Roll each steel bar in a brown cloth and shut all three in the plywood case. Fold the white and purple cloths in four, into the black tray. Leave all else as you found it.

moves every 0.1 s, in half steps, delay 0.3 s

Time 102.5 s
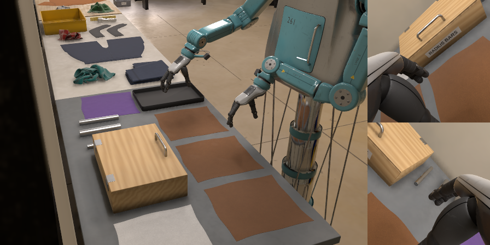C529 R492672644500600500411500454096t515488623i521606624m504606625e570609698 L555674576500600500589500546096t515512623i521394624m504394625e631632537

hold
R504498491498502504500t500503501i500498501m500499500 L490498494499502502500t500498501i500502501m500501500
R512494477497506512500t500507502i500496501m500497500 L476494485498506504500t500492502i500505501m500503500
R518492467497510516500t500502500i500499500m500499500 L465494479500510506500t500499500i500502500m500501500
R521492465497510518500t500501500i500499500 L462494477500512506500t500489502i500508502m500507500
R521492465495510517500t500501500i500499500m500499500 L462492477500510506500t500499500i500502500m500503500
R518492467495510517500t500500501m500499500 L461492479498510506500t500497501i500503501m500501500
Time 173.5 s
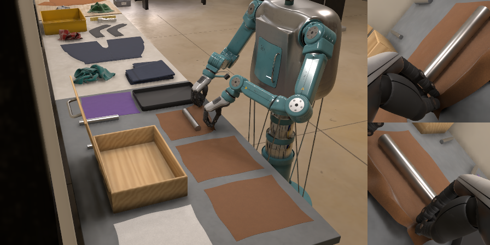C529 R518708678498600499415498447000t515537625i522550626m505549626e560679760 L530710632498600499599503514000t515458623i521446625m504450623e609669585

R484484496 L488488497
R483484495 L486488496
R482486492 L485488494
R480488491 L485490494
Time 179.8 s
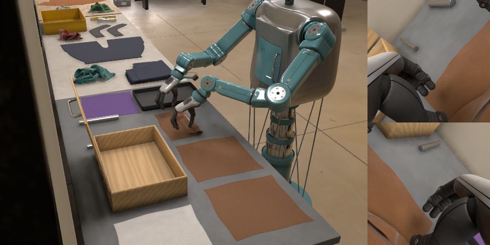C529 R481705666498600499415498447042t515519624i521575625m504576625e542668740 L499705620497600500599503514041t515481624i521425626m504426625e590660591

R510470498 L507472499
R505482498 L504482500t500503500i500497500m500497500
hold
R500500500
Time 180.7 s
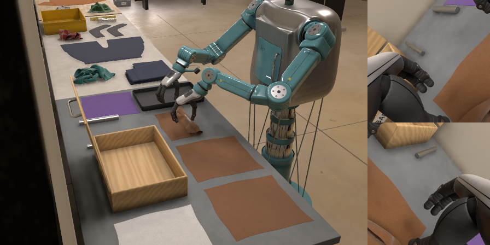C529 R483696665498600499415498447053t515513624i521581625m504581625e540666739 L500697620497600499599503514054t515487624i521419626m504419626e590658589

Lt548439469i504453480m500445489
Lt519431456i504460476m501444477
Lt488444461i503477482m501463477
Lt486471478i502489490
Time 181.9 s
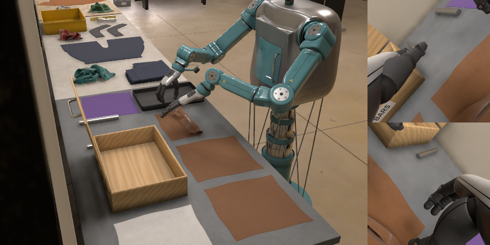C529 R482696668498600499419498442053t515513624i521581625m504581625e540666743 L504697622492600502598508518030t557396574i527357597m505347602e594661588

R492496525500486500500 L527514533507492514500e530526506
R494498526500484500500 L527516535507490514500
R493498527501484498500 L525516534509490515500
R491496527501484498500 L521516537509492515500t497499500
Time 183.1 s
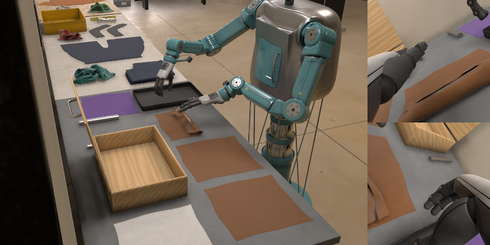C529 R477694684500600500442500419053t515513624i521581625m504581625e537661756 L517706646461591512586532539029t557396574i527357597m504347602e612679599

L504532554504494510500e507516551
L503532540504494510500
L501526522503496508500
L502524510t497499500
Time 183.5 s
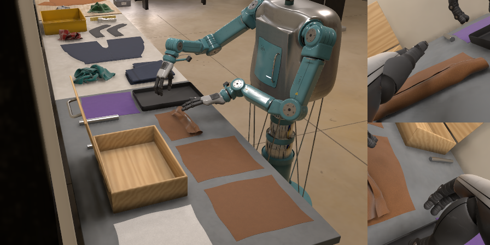C529 R477694684500600500443500418053t515513624i521581625m504581625e536661757 L518713661453587513582537544030t558397574i527357597m504347602e613684614

L501522503t499499500
L500520500t501500500
L499520497t501500500
L500518500
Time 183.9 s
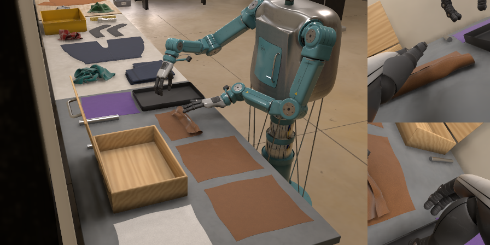C529 R477694684500600500443500418053t515513624i521581625m504581625e536661757 L518718664450585513579540546029t555396574i527357597m504347602e615685617

L500514500t500501500
Lt499500500
hold
hold
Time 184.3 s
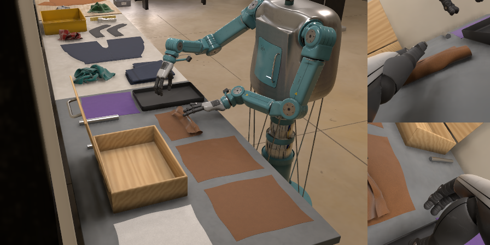C529 R477694684500600500443500418053t515513624i521581625m504581625e536661757 L518722664450585513579540546029t556396574i527357597m504347602e615686618

L502502501
L502504501
L496504498
L491504496
L486502496
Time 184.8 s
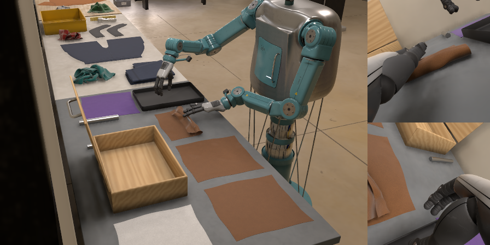C529 R477694684500600500443500418053t515513624i521581625m504581625e536661757 L518723664450585513579540546029t556396574i527357597m504347602e615686618

L486502496
L487502495
L487502495
L487502495
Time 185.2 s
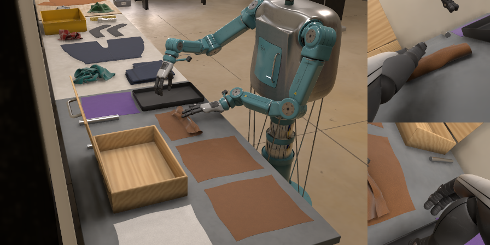C529 R477694684500600500443500418053t515513624i521581625m504581625e536661757 L516723663450585513579540546029t556396574i527357597m504347602e614685619

L489502495
L488500497
L486500496
L487502495e486496496
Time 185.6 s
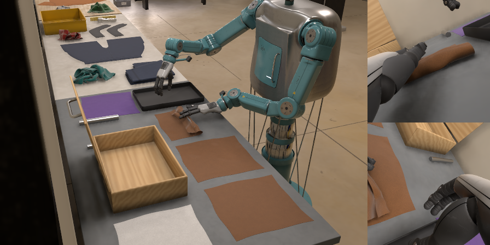C529 R477694684500600500443500418053t515513624i521581625m504581625e536661757 L513724662450585513579540546029t556396574i527357597m504347602e612685619

L487502495e486496496
L487502495e490496498
L488502497
L489502495
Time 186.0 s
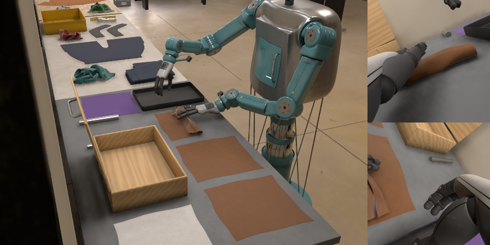C529 R477694684500600500443500418053t515513624i521581625m504581625e536661757 L510724661450585513579540546029t556396574i527357597m504347602e610684619

L487500495
L487500495
L487502495
L487502495
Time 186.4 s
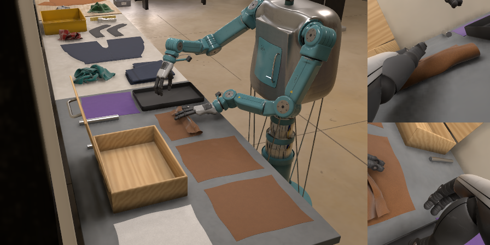C529 R477694684500600500443500418053t515513624i521581625m504581625e536661757 L507725660450585513579540546029t556396574i527357597m504347602e608683619

L488500497
hold
L498500499
hold
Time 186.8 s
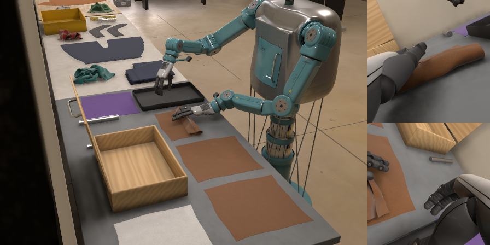C529 R477694684500600500443500418053t515513624i521581625m504581625e536661757 L505725659450585513579540546029t556396574i527357597m504347602e606683619

hold
L511496505
L525490508497500501500
L531490509
L528494510497500503500
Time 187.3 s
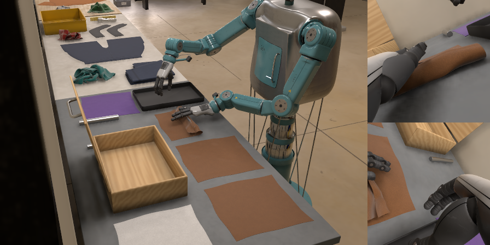C529 R477694684500600500443500418053t515513624i521581625m504581625e536661757 L505725659450585513579540546029t556396574i527357597m504347602e606683619

L525496508495500502500
L523496507e510502496
L519498506497500501500
L517498507497500503500
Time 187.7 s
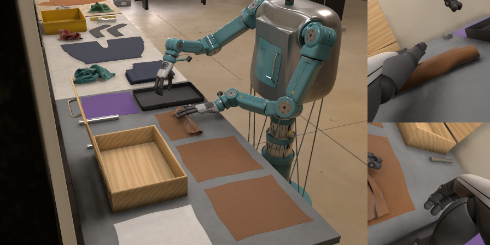C529 R477694684500600500443500418053t515513624i521581625m504581625e536661757 L511723661448585511579542545029t556396574i527357597m504347602e611685619

L516500504495500502500
L511500505
L509502504
L507504503
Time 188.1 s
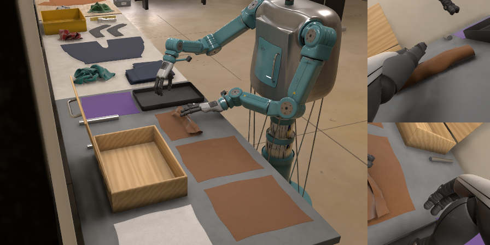C529 R477694684500600500443500418053t515513624i521581625m504581625e536661757 L515722662447584509578544544029t556396574i527357597m504347602e613685618

L506508502
L504512502
L504514502
L504514502
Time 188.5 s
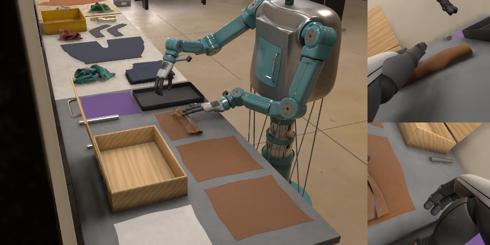C529 R477694684500600500443500418053t515513624i521581625m504581625e536661757 L517723663447584508578545543029t556396574i527357597m504347602e614685619

L502510501
hold
Lm500501502
Lm500501502
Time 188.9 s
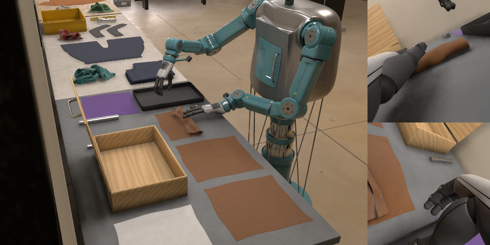C529 R477694684500600500443500418053t515513624i521581625m504581625e536661757 L517726663447584508578545543030t556396574i527357597m505346601e615686619

hold
Lm499501501
hold
hold
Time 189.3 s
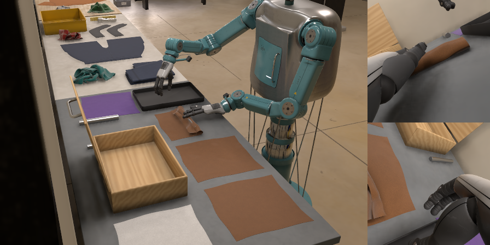C529 R477694684500600500443500418053t515513624i521581625m504581625e536661757 L517726663447584508578545543030t556396574i527357597m505346601e615686620

hold
Lm499501502
hold
Lm499501501
Lm500504504
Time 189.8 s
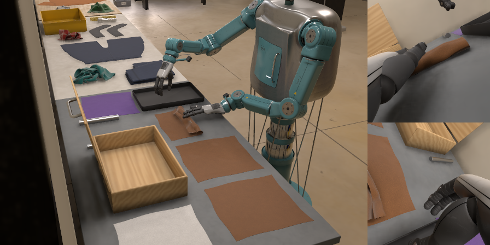C529 R477694684500600500443500418053t515513624i521581625m504581625e536661757 L517726663447584508578545543030t556396574i527357597m504346601e615686620

Lm500505505
Lm500502501
L501506503501500498500m500505505
Lm500501499
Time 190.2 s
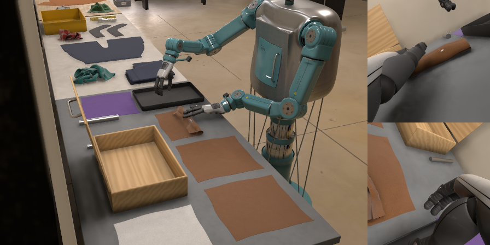C529 R477694684500600500443500418053t515513624i521581625m504581625e536661757 L517725663446584508578545543030t556396574i527357597m504346602e615686619

Lm500501499
Lm500500498
L499508502m500501498
L496510500
L490508498m499503500
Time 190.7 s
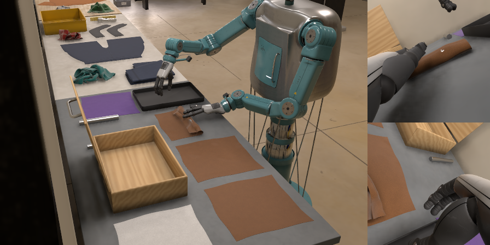C529 R477694684500600500443500418053t515513624i521581625m504581625e536661757 L517725663446584507577546543029t556396574i527357597m504347603e615686620

L489504495m499502500
L489502495m499500500
L489502495
L486502496m500498500
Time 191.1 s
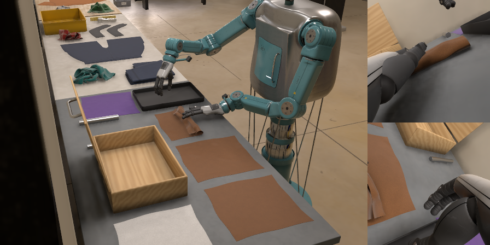C529 R477694684500600500443500418053t515513624i521581625m504581625e536661757 L515727662447584508578545543029t556396574i527357597m504349601e614685620

L487502495m501499501
L487502495m501500502
L487502495m500500501
L487502495
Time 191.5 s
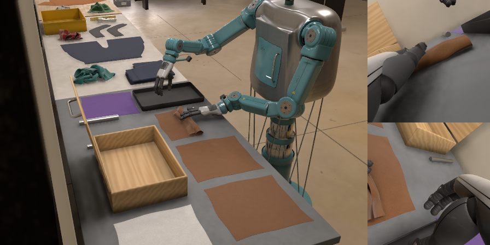C529 R477694684500600500443500418053t515513624i521581625m504581625e536661757 L513727662447584508578545543030t556396574i527357597m504347601e612685620

L487504495
L485506494m499502502
L485506494
L487506495
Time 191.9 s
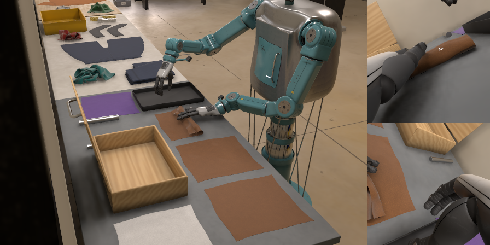C529 R477694684500600500443500418053t515513624i521581625m504581625e536661757 L511727661447584508578545543030t556396574i527357597m505345601e611684620

L487504495
L487504495
L487506495e484494496
L487506495
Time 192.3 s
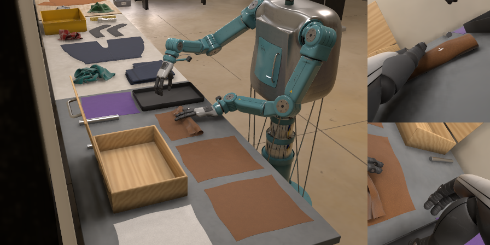C529 R477694684500600500443500418053t515513624i521581625m504581625e536661757 L507728659447584508578546543030t556396574i527357597m504347602e608684621

L488506493
L492504494
hold
Lm500501501
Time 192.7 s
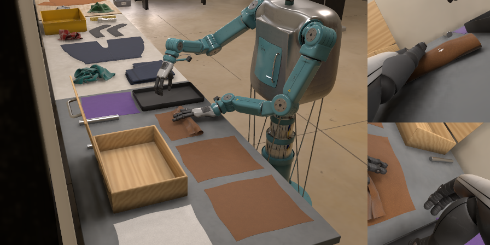C529 R477694684500600500443500418053t515513624i521581625m504581625e536661757 L505728659446584508578546543030t556396574i527357597m504347602e606683621

hold
Lm500500501
L499506497t499500501
hold
L500508500
L500510500m499501501
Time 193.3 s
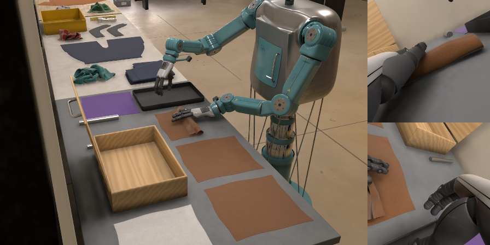C529 R477694684500600500443500418053t515513624i521581625m504581625e536661757 L504728658447584508578546543030t556396574i527357597m504346602e605683621

hold
Lt501500500
L497510497m500501501
hold
L494510498t499500500
L491510496t500500501m500501501
L489510495t498500501
